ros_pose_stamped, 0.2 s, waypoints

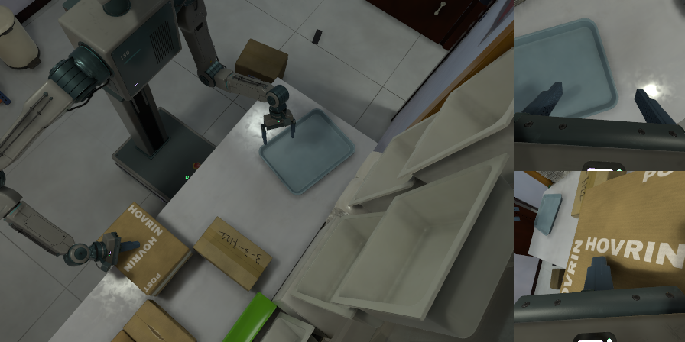R 415 -497 179, 46 67 -59, 29 -74 -61, 0. L 587 186 195, 35 -26 -90, -60 -80 0, 110. Camera 834 -462 1614, -15 31 -94, 80 59 7
right_pose: {position: {x: 0.4147, y: -0.4973, z: 0.1789}, orientation: {x: -0.890, y: -0.052, z: -0.277, w: 0.358}}
right_gripper: {position: 0.0000}
left_pose: {position: {x: 0.5868, y: 0.1855, z: 0.1951}, orientation: {x: 0.925, y: -0.309, z: 0.211, w: 0.070}}
left_gripper: {position: 0.1100}

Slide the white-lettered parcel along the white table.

right_pose: {position: {x: 0.4145, y: -0.4969, z: 0.1793}, orientation: {x: -0.894, y: -0.052, z: -0.267, w: 0.357}}
right_gripper: {position: 0.0003}
left_pose: {position: {x: 0.5865, y: 0.1843, z: 0.1955}, orientation: {x: 0.925, y: -0.309, z: 0.211, w: 0.070}}
